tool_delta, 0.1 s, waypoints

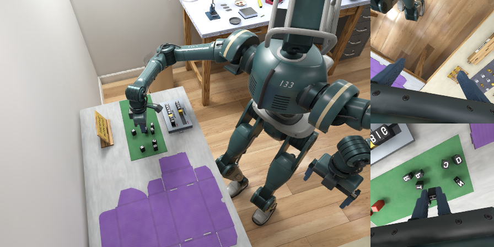R -222 952 774, -1 100 0, 8 0 -100, 17. L 386 790 383, 0 100 0, 66 0 -75, 110. Base. Camera 1031, -3 77 64, 100 4 0

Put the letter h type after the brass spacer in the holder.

R557466500500500552492 L500500500 B500500500
